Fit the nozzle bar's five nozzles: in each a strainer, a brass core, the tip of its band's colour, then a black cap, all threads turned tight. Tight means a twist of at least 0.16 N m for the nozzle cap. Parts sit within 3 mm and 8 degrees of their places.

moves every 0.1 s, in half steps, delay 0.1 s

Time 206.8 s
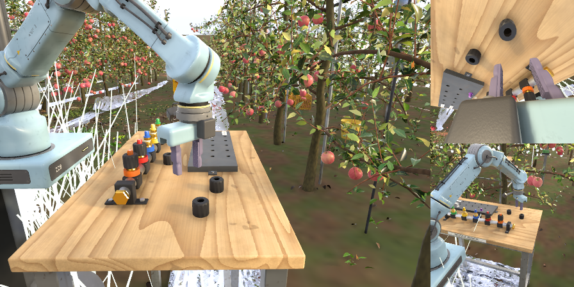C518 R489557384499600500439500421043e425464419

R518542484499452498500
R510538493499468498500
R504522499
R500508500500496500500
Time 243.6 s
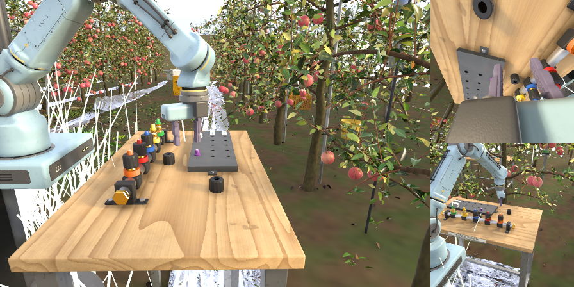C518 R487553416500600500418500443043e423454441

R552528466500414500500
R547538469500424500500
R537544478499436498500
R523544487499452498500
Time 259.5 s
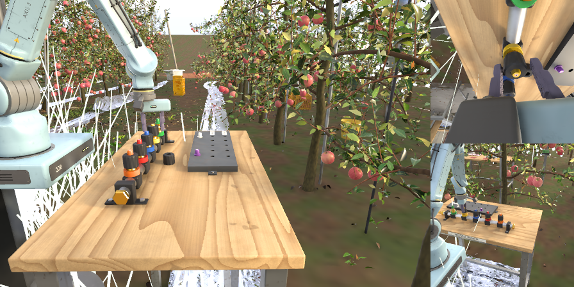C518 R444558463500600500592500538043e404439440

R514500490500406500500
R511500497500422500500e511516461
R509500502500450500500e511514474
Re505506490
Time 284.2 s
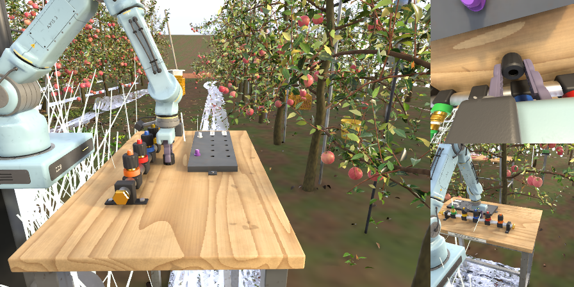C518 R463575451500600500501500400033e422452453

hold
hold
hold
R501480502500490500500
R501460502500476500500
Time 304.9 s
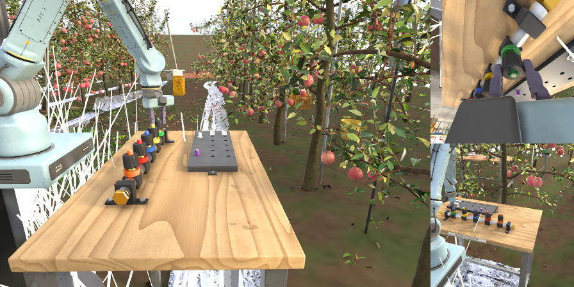C518 R445558484499600500578500563032e409441450

R493500512500616500500
R498500513500616500500
R502500512500616500500
R504500513498616501500
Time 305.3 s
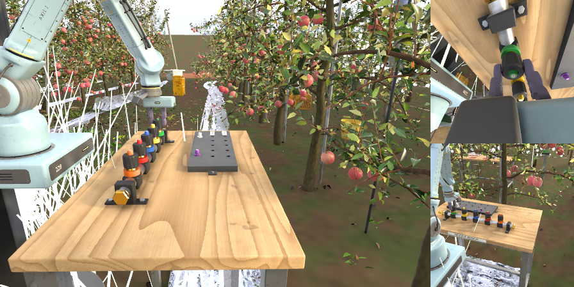C518 R444558487499600500598501482032e406440460

R507500510498616501500
R509500510500616500500
R512500507500616500500
R513500502498616501500
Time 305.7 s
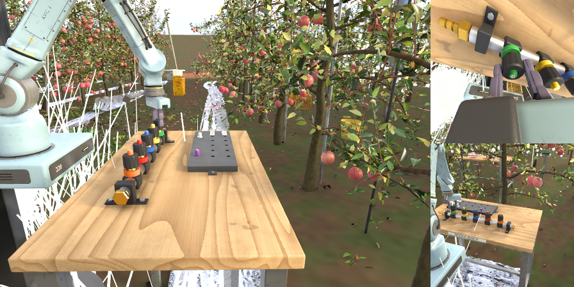C518 R446558490500600500550500413032e404440468

R515500500498614501500
R513500496498616501500
R513502494498616501500
R512502490498616501500
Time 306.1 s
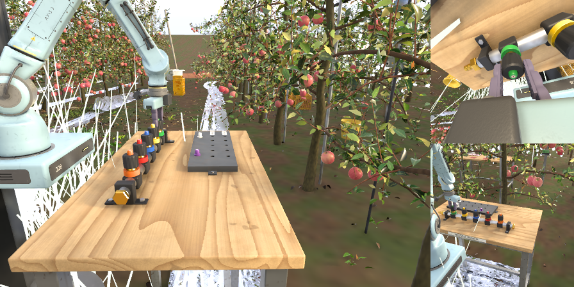C518 R450558490500600500468500405032e403441476

R511502486500614500500
R508502485498614501500
R506502484498616501500
R501500483500614500500
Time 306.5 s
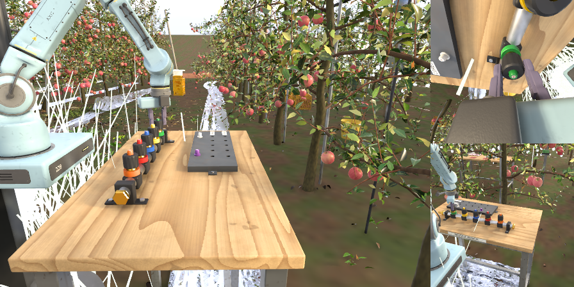C518 R452558488500600500407500462032e401442484

R499502482500614500500
R495502483498614501500
R491502484498614501500
R490500486500610500500
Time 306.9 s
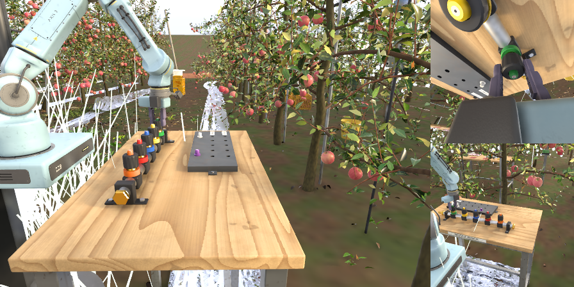C518 R452558484500600499411500546032e399444491

R490500488500594500500
R491500492500570500500
R494500495500540500500
hold
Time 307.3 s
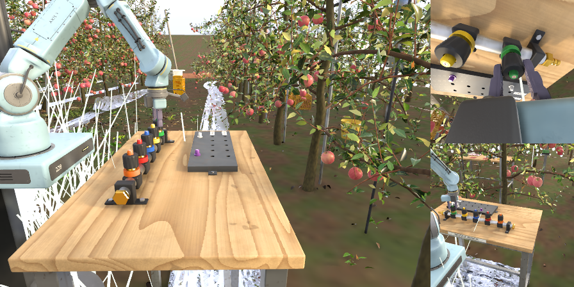C518 R450558483500600499455501589032e397447499

hold
R499500498500500500511
hold
hold
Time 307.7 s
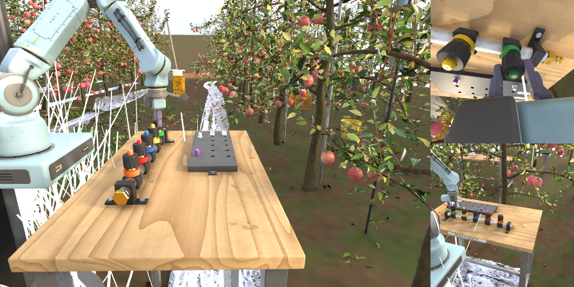C518 R450558483500600499458501591034e396447500

hold
R500500500500494500500
R506500498500470500500
R513500500500442500500
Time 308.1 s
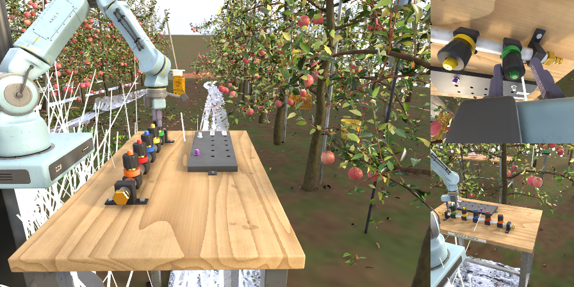C518 R450558482500600499453501588044e396447499

R514500506500414500500
R510500514500394500500
R510500518500386500500
R506500519500388500500
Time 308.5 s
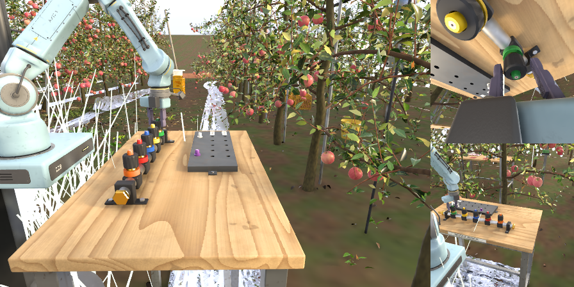C518 R453558484500600500408500539044e399445493

R501500518500388500500
R497500520501386502500
R493500519498386501500
R489500518500386500500
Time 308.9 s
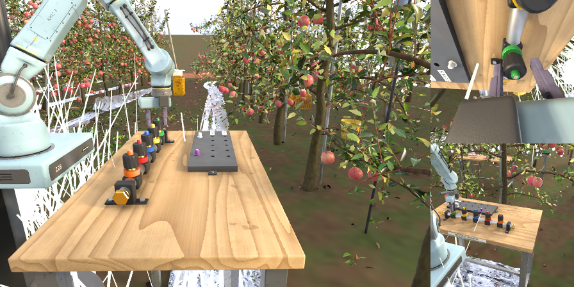C518 R453558488500600500410499457044e402443485

R483500513500386500500
R484500509500386500500
R481500506501386502500
R480500502501386502500
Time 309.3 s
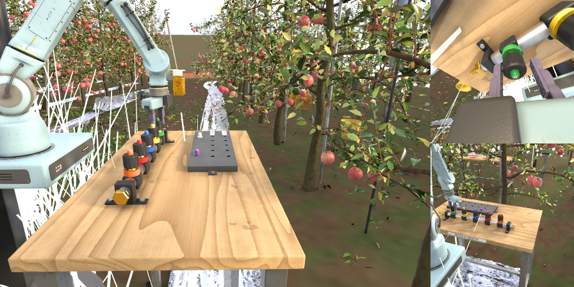C518 R449558491500600500474499403044e403441478

R480500497500388500500
R482500495500388500500
R483500491500388500500
R485500486500386500500
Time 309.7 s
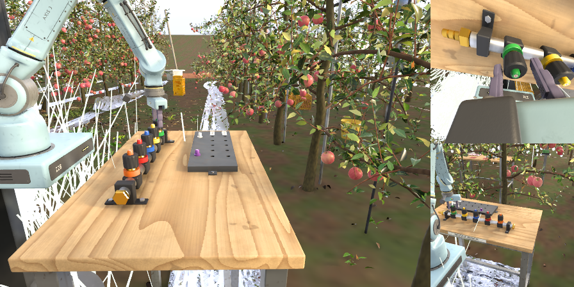C518 R445558491499600500555500417044e404440471

R489500483500386500500
R492500481500386500500
R496500480501386502500
R501500481501386502500
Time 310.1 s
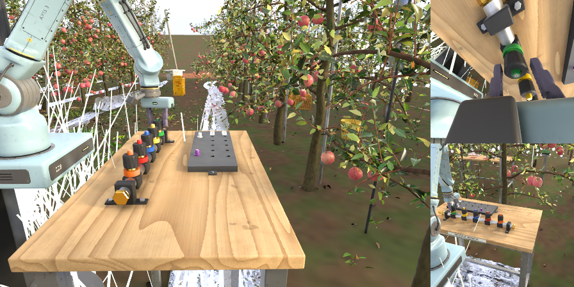C518 R443558487499600499599500487044e405439462

R505500482502386499500
R507500483502386499500
R512500484500386500500
R515500487500390500500
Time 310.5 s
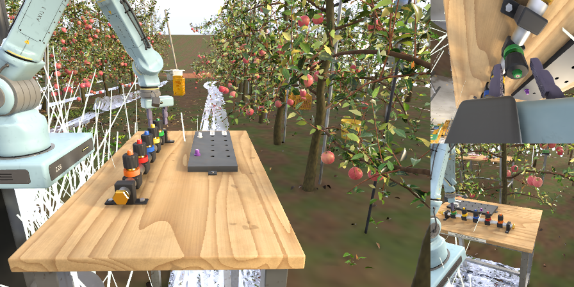C518 R444558483500600500574500567044e408441452

R515500495501406502500
R513500500500430500500
R507502502500460500500
R502500501
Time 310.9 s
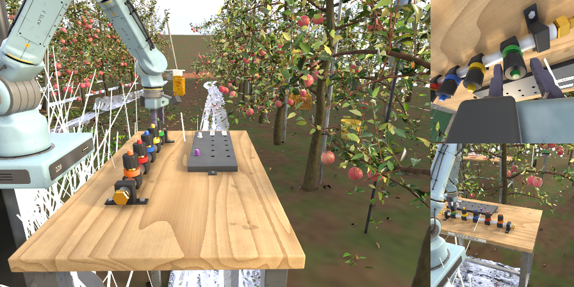C518 R447558482499600500521500598044e412444444

hold
hold
R500500500500500500482
hold
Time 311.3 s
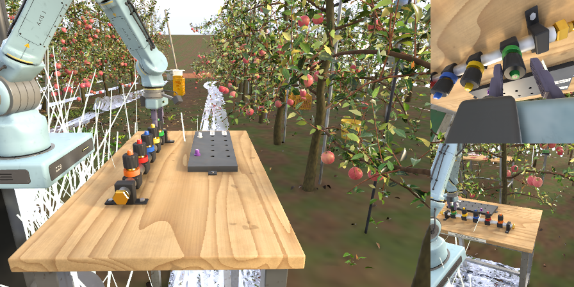C518 R447558482499600500519500598044e412444443

hold
hold
hold
hold
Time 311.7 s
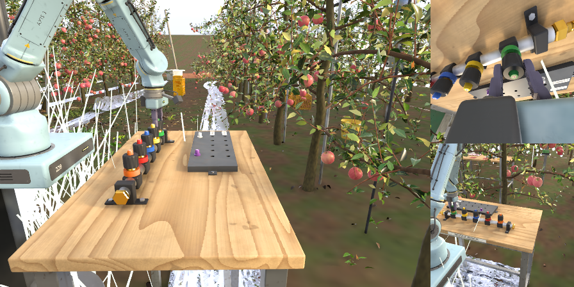C518 R447558483499600500518500598033e412444444

R499500498500506500490
R496500499500530500500
R492500500500560500500
R489500503500588500500
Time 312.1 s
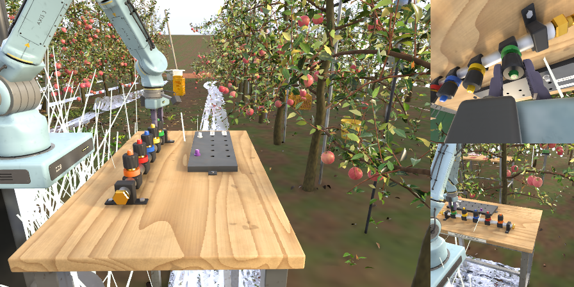C518 R447558483499600500533500594033e412444444

R487500506500606500500
R488500510500614500500
R491500511500616500500
R495500512500616500500
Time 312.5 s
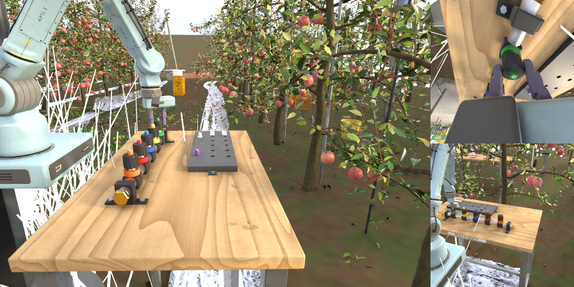C518 R444558485499600500590500545033e409441452

R498500513498616501500
R502500512498616501500
R503500511500616500500
R507500510500616500500
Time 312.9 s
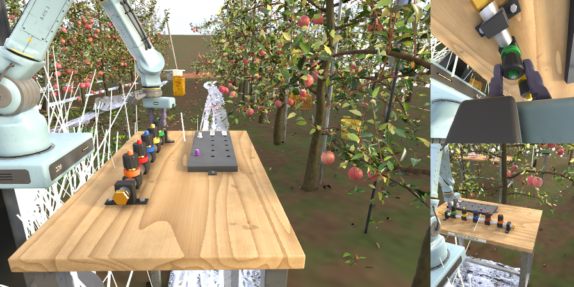C518 R445558488499600500592501461033e406440462

R509500508498616501500
R512500505498616501500
R513500502498616501500
R515500500498618501500
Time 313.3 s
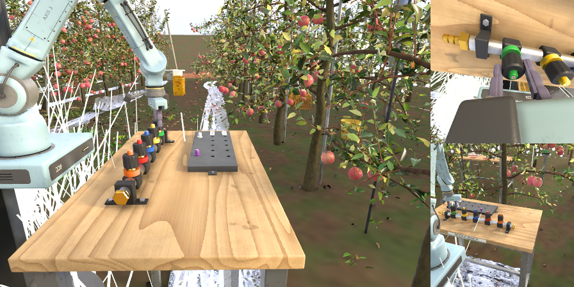C518 R447559490500600500532500405033e404440470

R513500496500616500500
R512500492500616500500
R512500490498618501500
R509500487498616501500
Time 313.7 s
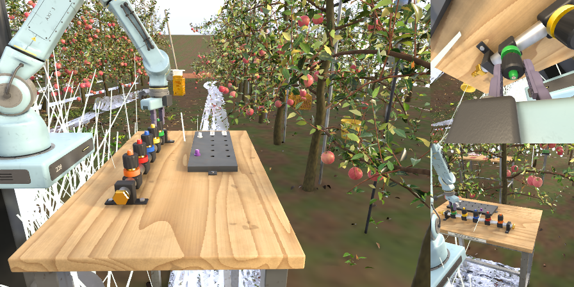C518 R451559490500600500449500414033e403441478

R508500485500616500500
R504500484500616500500
R501500483498616501500
R497500482500614500500
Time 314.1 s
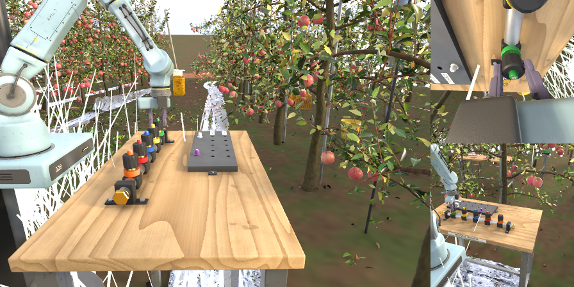C518 R452559487500600499401500483033e401443485

R495500483500616500500
R491500484498614501500e485516548
R490500486500612500500e483516549
R488500489500594500500
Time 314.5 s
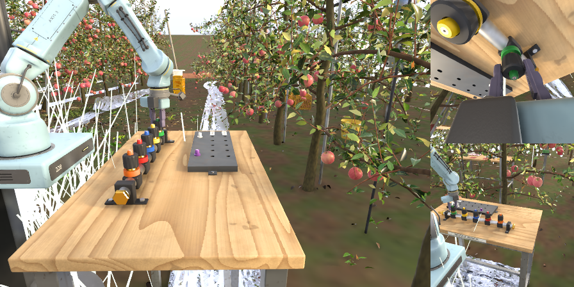C518 R452559484500600499423501563033e399445494

R491500492498570501500
R494500495500540500500
hold
hold
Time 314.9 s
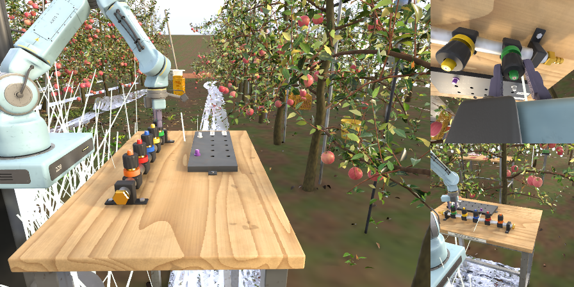C518 R450559483500600499457501590033e396447500

R499500498500498500511
hold
hold
hold
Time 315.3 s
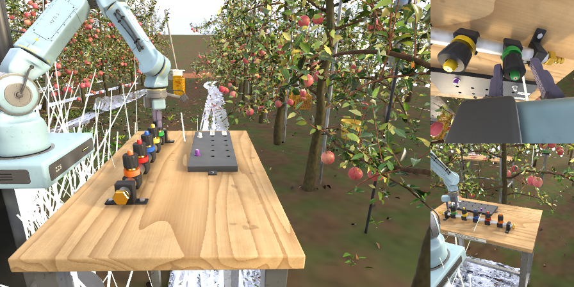C518 R450559482500600499457501590044e396447500

R501500502500494500500
R506500500500470500500
R512500498500442500500
R514500504500416500500
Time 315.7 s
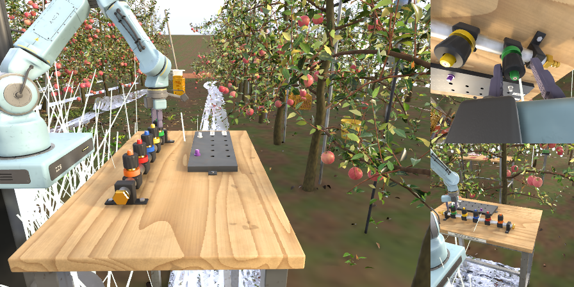C518 R451559482500600499444501583044e397447499

R512500511498398501500
R509500516498392501500
R506500519501392502500
R501500518501392502500
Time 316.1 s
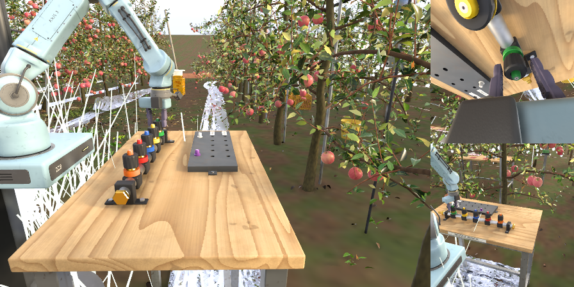C518 R453559485500600499402500522044e400445492

R497500520500392500500
R493498519500388500500
R490500516500390500500
R488500514501392502500
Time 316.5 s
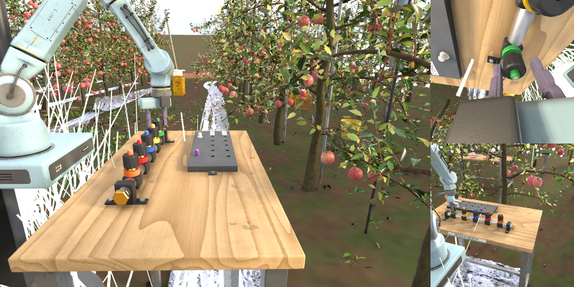C518 R452559489500600499418499443044e402443485

R484500511501390502500
R481500508500390500500
R480500504500390500500
R481500499500392500500
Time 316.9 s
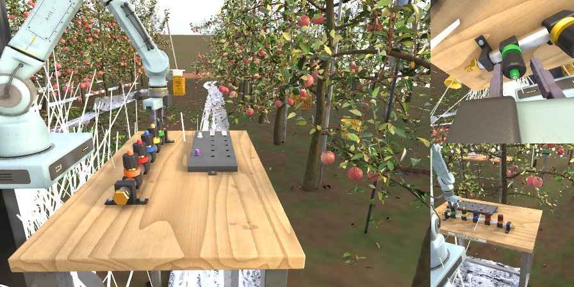C518 R449559491500600499487499401044e403441478

R482500495500392500500
R483500493501392502500
R484500490501390502500
R487500485500392500500
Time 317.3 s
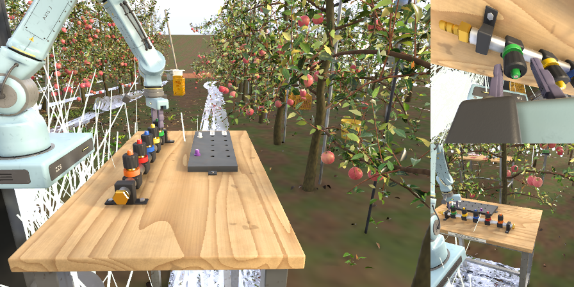C518 R445559490499600500563500422044e404440470

R491500484500390500500
R495500483500392500500
R496500480501390502500
R501500481502390501500
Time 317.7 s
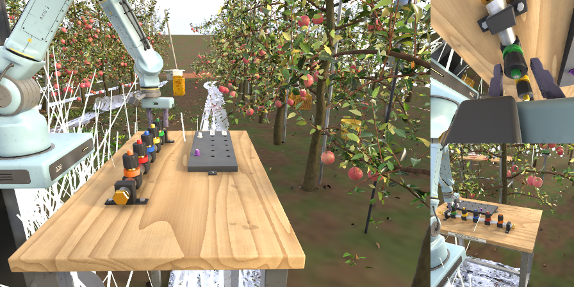C518 R443559487499600499600501494044e406440461

R507500481502390499500
R509500483500390500500
R511500486500392500500
R514500492500410500500
